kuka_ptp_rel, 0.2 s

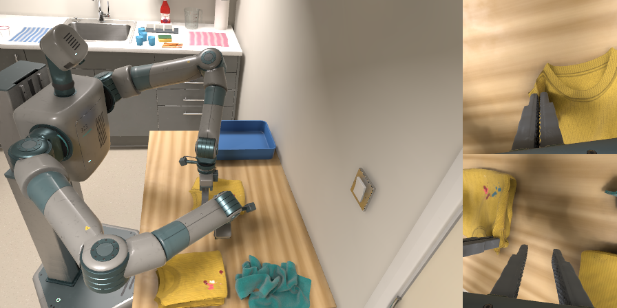R joints 87 42 -91 95 -69 72 32, 609 -139 882, -14 45 -88, 25 -85 -47, 39. L joints 111 12 -127 109 -81 48 101, 535 3 828, 3 -11 -99, -23 97 -11, 3. Torso joints 631. Base. Camera 703 -915 1798, -7 79 -61, 98 16 8

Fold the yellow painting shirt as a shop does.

L: PTP_REL {A1 1.03, A2 2.44, A3 0.93, A4 0.78, A5 0.98, A6 0.55, A7 -3.68}
L: GRIP(0.0)
